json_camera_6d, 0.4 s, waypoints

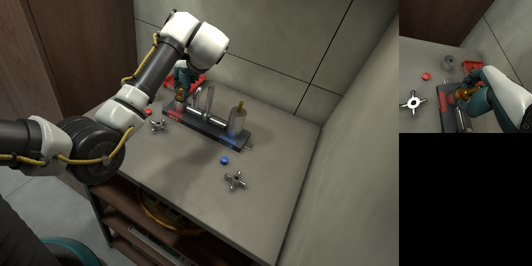R -50 -117 711, -11 70 70, -32 -69 65, 25, tips 15 27 124, 24 68 125, 6 68 125, -10 41 57, -22 41 51. Base. Camera 500, 11 -71 -70
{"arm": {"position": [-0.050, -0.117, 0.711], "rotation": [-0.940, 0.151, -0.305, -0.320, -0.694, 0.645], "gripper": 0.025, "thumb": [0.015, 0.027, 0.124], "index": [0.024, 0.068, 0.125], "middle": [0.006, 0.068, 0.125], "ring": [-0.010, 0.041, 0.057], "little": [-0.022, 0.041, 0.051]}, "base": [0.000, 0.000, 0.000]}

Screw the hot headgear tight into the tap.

{"arm": {"position": [-0.052, -0.117, 0.712], "rotation": [-0.835, -0.445, 0.322, 0.539, -0.546, 0.641], "gripper": 0.010, "thumb": [0.017, 0.048, 0.117], "index": [0.022, 0.055, 0.122], "middle": [0.006, 0.057, 0.121], "ring": [-0.010, 0.043, 0.056], "little": [-0.022, 0.042, 0.050]}, "base": [0.000, 0.000, 0.000]}
